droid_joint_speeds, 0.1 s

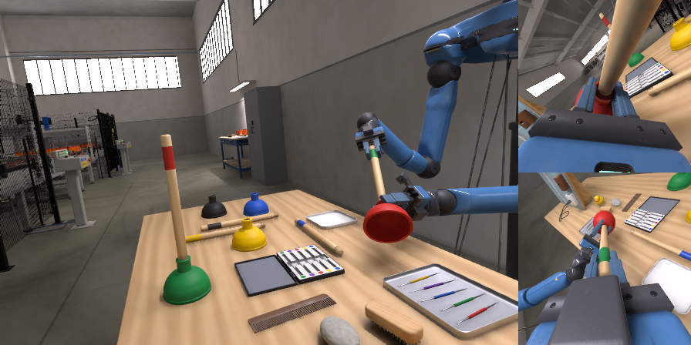R joints 7 6 129 55 -92 -26, 510 -84 236, 48 77 -43, 77 -60 -21, 21. L joints -22 1 90 -106 -30 -131, 634 107 130, 98 12 16, 20 -57 -80, 32. Torso joints 624. Base. Camera 1130 738 367, -27 -95 -16, -95 29 -9

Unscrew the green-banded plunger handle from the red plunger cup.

[0.01, -0.01, 0.02, 0.03, 0.01, -2.15, 0.99, 0.00, 0.00, 0.01, 0.00, 0.00, 0.00, 1.00, 0.000, 0.000, 0.000, 0.00]
